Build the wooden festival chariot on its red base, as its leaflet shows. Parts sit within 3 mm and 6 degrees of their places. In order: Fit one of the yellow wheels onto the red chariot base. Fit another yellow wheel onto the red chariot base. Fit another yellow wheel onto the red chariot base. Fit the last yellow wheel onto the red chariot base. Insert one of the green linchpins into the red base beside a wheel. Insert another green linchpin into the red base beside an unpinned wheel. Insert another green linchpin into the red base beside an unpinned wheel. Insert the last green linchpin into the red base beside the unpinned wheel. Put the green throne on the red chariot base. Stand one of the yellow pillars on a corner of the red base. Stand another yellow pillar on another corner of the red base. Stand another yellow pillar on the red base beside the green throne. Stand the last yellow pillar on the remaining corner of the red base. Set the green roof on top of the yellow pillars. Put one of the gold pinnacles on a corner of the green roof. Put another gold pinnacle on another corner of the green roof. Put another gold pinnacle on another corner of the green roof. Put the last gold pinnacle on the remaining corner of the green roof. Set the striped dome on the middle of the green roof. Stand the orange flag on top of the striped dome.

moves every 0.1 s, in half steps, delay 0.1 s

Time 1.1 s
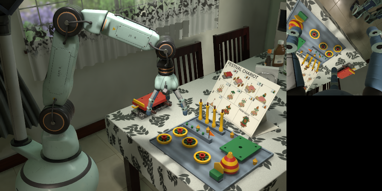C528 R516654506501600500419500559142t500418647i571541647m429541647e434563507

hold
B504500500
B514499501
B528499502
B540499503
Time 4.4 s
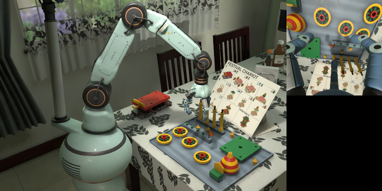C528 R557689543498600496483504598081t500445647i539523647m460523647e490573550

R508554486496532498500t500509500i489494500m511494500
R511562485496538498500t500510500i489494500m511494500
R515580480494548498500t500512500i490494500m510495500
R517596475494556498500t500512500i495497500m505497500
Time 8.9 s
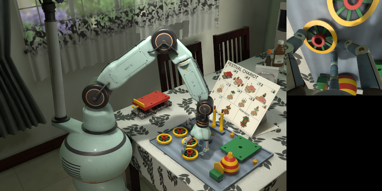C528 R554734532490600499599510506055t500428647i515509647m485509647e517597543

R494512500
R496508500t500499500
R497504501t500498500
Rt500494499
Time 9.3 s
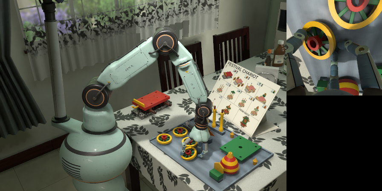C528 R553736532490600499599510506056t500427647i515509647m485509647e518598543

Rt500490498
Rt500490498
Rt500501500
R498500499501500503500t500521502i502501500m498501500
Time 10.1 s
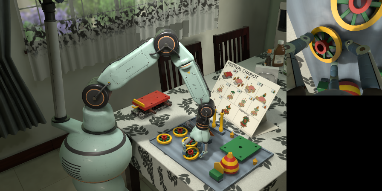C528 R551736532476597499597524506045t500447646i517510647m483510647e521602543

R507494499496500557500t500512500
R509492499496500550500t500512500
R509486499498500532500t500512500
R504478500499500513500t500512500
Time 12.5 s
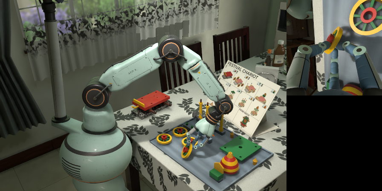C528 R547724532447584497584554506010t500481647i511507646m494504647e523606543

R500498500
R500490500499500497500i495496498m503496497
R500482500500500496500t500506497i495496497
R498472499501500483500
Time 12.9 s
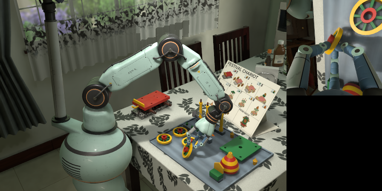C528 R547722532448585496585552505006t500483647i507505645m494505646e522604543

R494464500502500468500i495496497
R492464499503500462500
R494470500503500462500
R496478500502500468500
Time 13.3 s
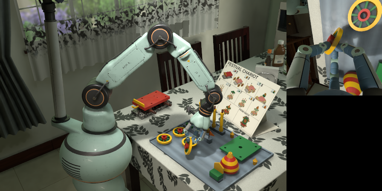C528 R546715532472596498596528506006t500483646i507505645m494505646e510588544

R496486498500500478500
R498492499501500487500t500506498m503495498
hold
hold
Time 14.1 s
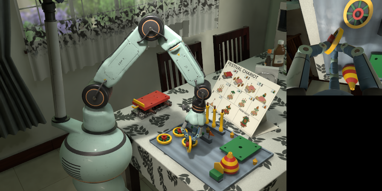C528 R545713534483598499598517503006t500483647i506505645m493504646e504583545

R471500570499522497500
R461498594497528497500
R454498609498534495500
R449500615498536495500
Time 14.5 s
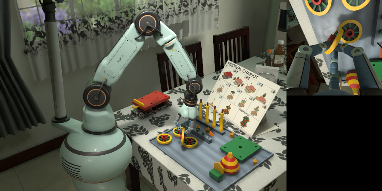C528 R537713554486599500598514483006t500483647i506505645m493504646e498579555

R449500615500536496500
R449498615500536496500
R449500617500538496500
R451500616500538496500m502495498
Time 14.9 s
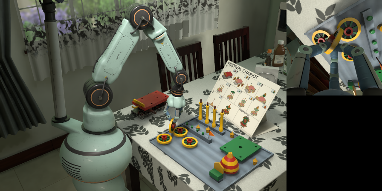C528 R526713579490599502590510457006t500483647i506505645m493504646e490576567

R450500618502538496500
R452498614502536494500
R455500607502532496500
R463508589501526498500
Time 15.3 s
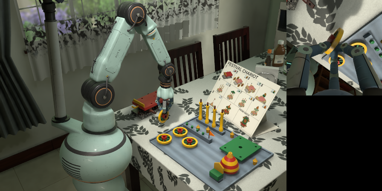C528 R515713604494600504575507434006t500482647i506505645m493504646e483576577

R473516565501520498500
R485522537503512499500
R494524515
R501514503
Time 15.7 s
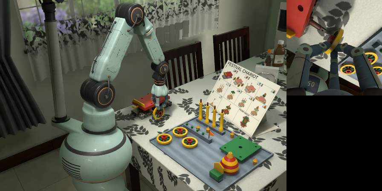C528 R511717613496600505569507427006t500482647i506505645m493504646e483579583

hold
R500500500
R500500500500502500500i496495498m502497499
hold
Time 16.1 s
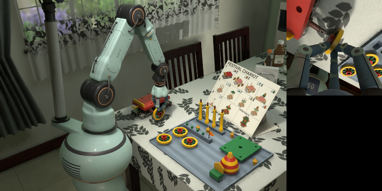C528 R511718613496600505568507427006t500482647i506505645m493504646e483579583

hold
R498504504500498500500
R494508508501496498500
R492512514499496497500
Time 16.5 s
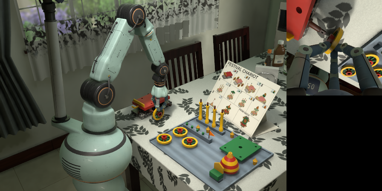C528 R511719614496600505569507428007t500482647i506505646m493504647e483580584

R491512516498496499500
R491508516i496494497m502497498
R489504515
R488500514i496494496m506497496
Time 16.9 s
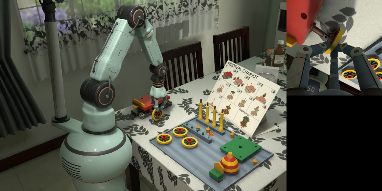C528 R509721618496600504570506429006t500482647i506505646m493504647e483581587

R488500514
R488500512
R490500513i496497498
R491500511
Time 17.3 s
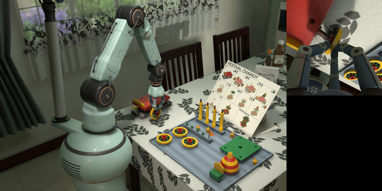C528 R506721620496600504570506429006t500482647i506504645m494504646e481581588

R492500508
hold
hold
hold
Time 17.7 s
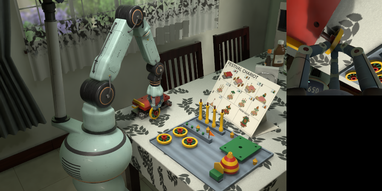C528 R505721621496600504570506429006t500482647i507505646m494504646e481582589

Rt500503499i498498499m502498499
Rt500499500i499500500m501500500
Rt500498500i502501500m498501500
Rt500496500i504502500m496502500
Rt500493499i510505500m489506500
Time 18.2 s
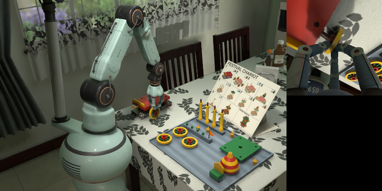C528 R505721621496600504570506429009t500480647i507506646m492505646e481581589

Ri510505500
Rt500499500i508504501
Rt500503500i505502501m496502500
R500500500504500502500m498501500
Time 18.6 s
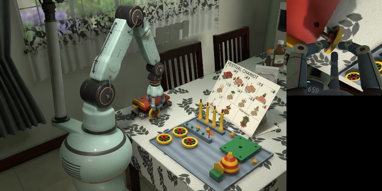C528 R505721621496600504570506429027t500475647i517511646m483511646e481581589

R500498500508504506500
R502498496512506514500
R504498495519510521500
R503498499522510520500
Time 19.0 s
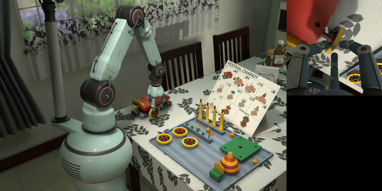C528 R505720621489599512567516428027t500478647i518511647m482511646e484582586

R501498503519508517500
R494498508514506512500
R490500513
R488500514503500503500
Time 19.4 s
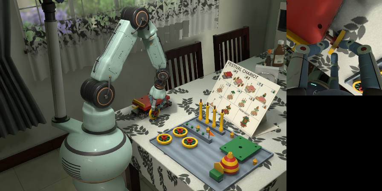C528 R505720623480595525560532427027t500478647i518511647m481511646e487583585

R488500514503500503500
R488500512
R492500510502500501500
R495500507
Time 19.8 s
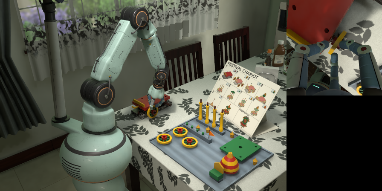C528 R502720626478594526560534428027t500478647i519511647m481511646e487583586

hold
hold
R503488497497500497500t500494500i506503500m494502500
R508476490493500495500i507503500m493503500
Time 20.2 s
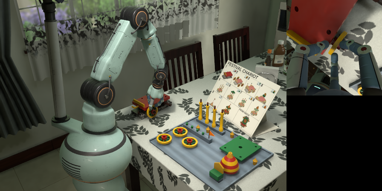C528 R502720626478594526560534428028t500478647i519511647m481512646e486582585

R518468473490500492500i505503500m495503500
R531470452489500491500i502501500m498501500
R549480429492498494500
R562492409493498495500
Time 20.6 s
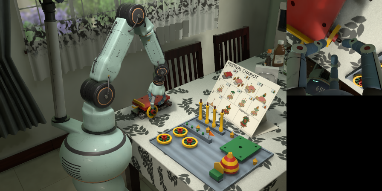C528 R507713618484597520562526426040t500472647i524514647m476514646e484577579

R566502400493498495500
R562504404495496496500
R548504427495498496500
R537506444
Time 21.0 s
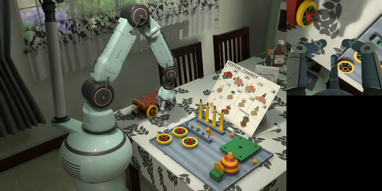C528 R521713598487598517564521426040t500472647i524514647m476514646e489577571

R532506449496498498500
R537506444494498498500
R541508439495498496500
R541508439497498497500
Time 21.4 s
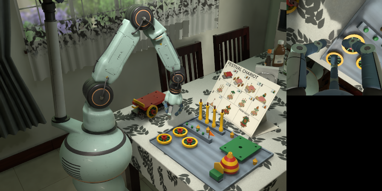C528 R529714586488598514565518426040t500472647i524514647m476514646e494579566

R535506447497498497500
R533506451
R541510439494498498500
R552514422495498496500
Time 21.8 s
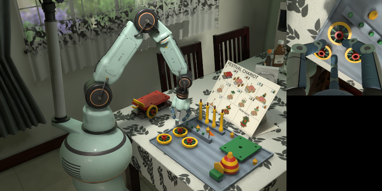C528 R537716573490599512566516427040t500472647i524514647m476514646e499581560

R556516413495498496500
R558520409495498496500
R550524421495498496500
R541528439495498496500
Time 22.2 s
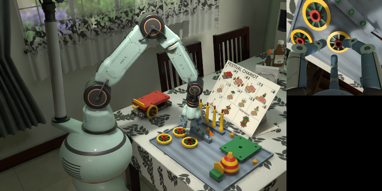C528 R549720554492599509568512428040t500472647i524514647m476514646e508587552

R525530465
R510528487
R501518498
hold
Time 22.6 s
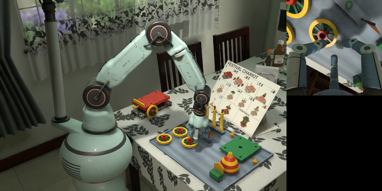C528 R554726548493599508569510428040t500472647i524514647m476514646e512591549

hold
hold
Rt500476500i491495500m509495500
Rt500468502
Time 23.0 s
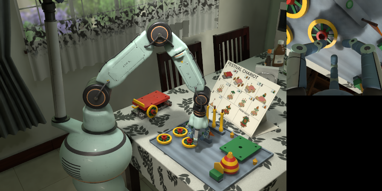C528 R554726548493600507569510428041t500468647i523514647m477513647e512591549

Rt500468500i492495500
Rt500478499
Rt500485499m502499500
Rt500490499
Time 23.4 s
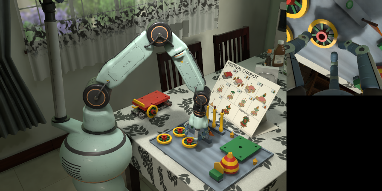C528 R554726548493600507569510428052t500433647i515509647m484509646e512591549

hold
hold
hold
R500512500
R500526500
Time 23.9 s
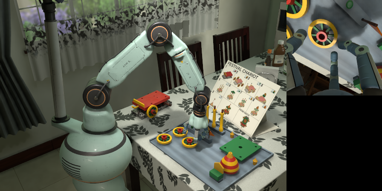C528 R554726548493600507569510428055t500428647i515509647m485509647e513592549

R502534501
R499536502
R497528503
R494518504
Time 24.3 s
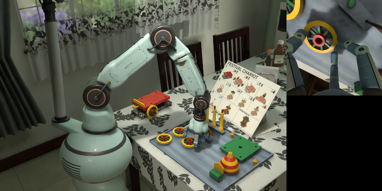C528 R554734548493600507569510428055t500428647i515509647m485509647e516596550

R496510505
R497508503
hold
Rt500498500
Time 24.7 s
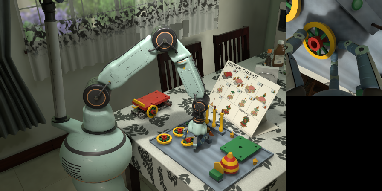C528 R553736549493600507569510428055t500428646i515509647m485509647e517597550

R500500500t500494500
Rt500493500
Rt500496500
Rt500515501i502501500m498501500
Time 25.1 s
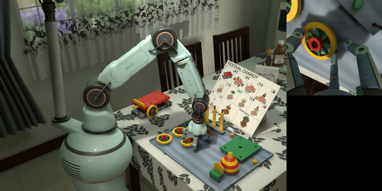C528 R553736549493600507569510428060t500421646i515509647m485509647e517597550

R499500502503500503500t500524500
R497500503512500512500t500523500
R497498501526500526500t500517499
R501496498537500537500t500513500
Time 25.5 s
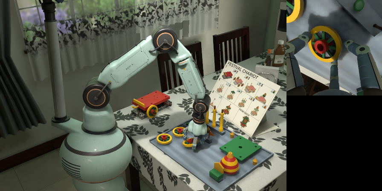C528 R552736549487598514568519429047t500444647i517509647m483510647e519600547

R506494496542500539500t500512500
R507492494537500535500t500512500
R507484494524500521500t500512500
R504476495t500512500
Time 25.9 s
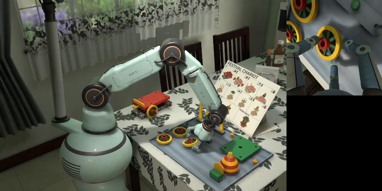C528 R553734549463584538558554439037t500459647i517510647m483510647e526612537

R497472503t500512500
R490470509498500499500t500512500
R488470512496500498500t500512500
R488474514496500498500t500502499i496498498m504498498
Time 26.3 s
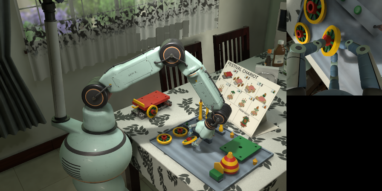C528 R552728550462584539558554440027t500474647i517510647m483510647e523606539

R488478514t500499500i499500500m501500500
R489484511t500502499i498499499m502499499
Rt500508498i495497498m505497498
R499498502t500511496i491494495m509494495
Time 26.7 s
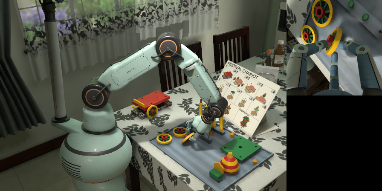C528 R549723553463585538558553439023t500477646i515509646m485509646e521602540

R500500500500500500500t500500501i502501501m498501501
Rt500498502
Ri508504504m492504504
Rt500503501i499499502m501499502
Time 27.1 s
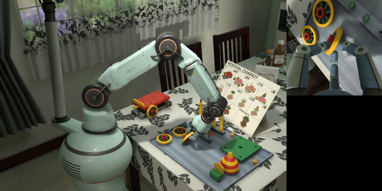C528 R549723553463585538558553439020t500480646i515509646m486509646e521602540

Rt500505500i496498500
Rt500505500i494497500m505497500
Rt500506500i494497499m506497499
Rt500500499i495496499m502499499
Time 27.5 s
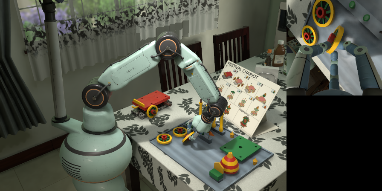C528 R549723553463585538558553439015t500484647i512508647m487508648e521602540

Rt500500499i494496499
Rt500502499i499498499m501498499
Rt500508498i497497498m505496498
R500498500t500510496i495496496m508494496
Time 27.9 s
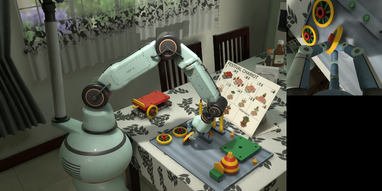C528 R549723553463585538558553439011t500483647i509506647m489507647e521602540

R499488502499500497500t500509496
R499478502494500493500t500508497i495494497m505494497
R497468503485500485500i497494497m503494498
R496464505475500477500m502494498
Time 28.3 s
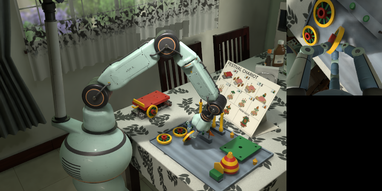C528 R549720553466587535560549437007t500485647i507507646m493507646e516596543

R496466505472500473500
R496472505473500476500
R497482503478500480500i498494498
R499488502486500488500
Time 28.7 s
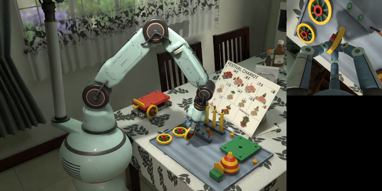C528 R548714553484597517567524430007t500485648i507506646m492506646e505584550

R499494502493500495500
hold
Rt500509496i499494498m501495498
hold
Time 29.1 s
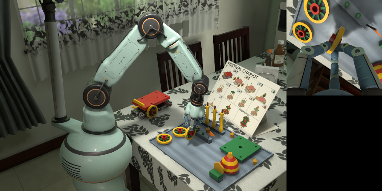C528 R548713553488598513568518429007t500484648i507506646m492506646e504583551

R499498502
R497496512t500508496i495496497m505496497
R494492530498500499500
R489484556
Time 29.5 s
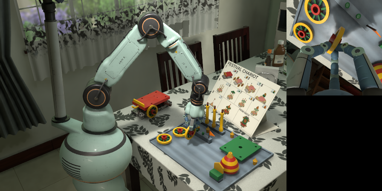C528 R548712555488598513568518429007t500485647i507506646m492506646e503582552

R486478581499502497500
R482476599
R481476603498502499500
R484484589498502499500
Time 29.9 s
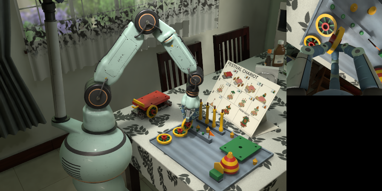C528 R545708574489599511567516428007t500485647i507507646m493507646e496579562

R488494569
R489500558
R489502556501502498500i496494497m504494497
R488502564
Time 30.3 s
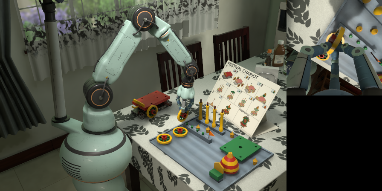C528 R542706589490599511567515427007t500485647i507507646m493507646e494579568

R488502569500502500500
R490502561500502500500
R491502553
R488508564501502498500
